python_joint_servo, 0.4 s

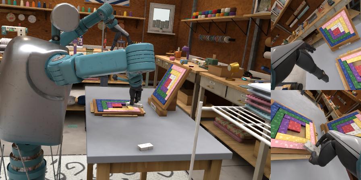R joints 130 52 -119 128 71 -44 46, 483 -134 58, -1 1 -100, 77 64 0, 12, tips 18 28 107, 18 64 109, 6 44 63. L joints 138 33 -80 103 88 -98 70, 511 114 311, 0 0 -100, -100 0 0, 96, tips 15 12 123, 21 -106 124, 4 -106 125. Torso joints 176. Base. Camera -106 -1160 411, 48 85 -23, 87 -48 8
right.servo_j([2.270, 0.899, -2.083, 2.238, 1.239, -0.762, 0.806])
right.gripper.move(0.012)
right.move_thumb(0.018, 0.028, 0.107)
right.move_index(0.018, 0.064, 0.109)
right.move_middle(0.006, 0.044, 0.063)
left.servo_j([2.403, 0.569, -1.400, 1.803, 1.544, -1.714, 1.228])
left.gripper.move(0.096)
left.move_thumb(0.015, 0.012, 0.123)
left.move_index(0.021, -0.106, 0.124)
left.move_middle(0.004, -0.106, 0.125)
torso.move(0.176)
base.move(0.000, 0.000, 0.000)

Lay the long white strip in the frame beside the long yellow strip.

right.servo_j([2.231, 0.773, -2.044, 2.160, 1.460, -0.653, 0.452])
right.gripper.move(0.000)
right.move_thumb(0.018, 0.033, 0.104)
right.move_index(0.019, 0.058, 0.106)
